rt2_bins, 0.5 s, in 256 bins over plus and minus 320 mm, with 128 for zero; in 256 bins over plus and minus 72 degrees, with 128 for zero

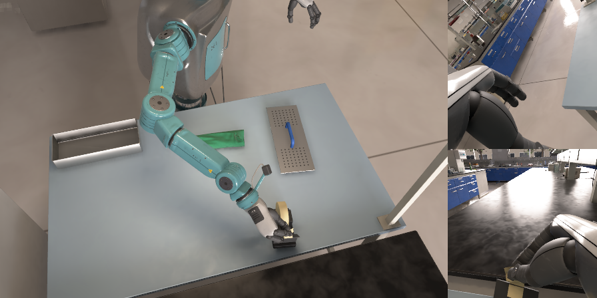R 636 -657 946, 66 24 -71, 44 -89 11, 0, tips 16 40 125, 17 52 126, 6 44 68. L 452 128 1043, 14 -3 -99, -98 16 -14, 72, tips 15 -3 124, 22 -90 126, 4 -91 126. Base. Camera 630 -1099 1935, -22 53 -82, 93 37 -1

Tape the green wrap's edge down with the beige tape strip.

0 125 134 135 122 125 128 255 128 128 128 128 128 128 128 128 127 128 128 128 128 128 128 62 128 128 128 128 128 128 128 128 128 128 128 128
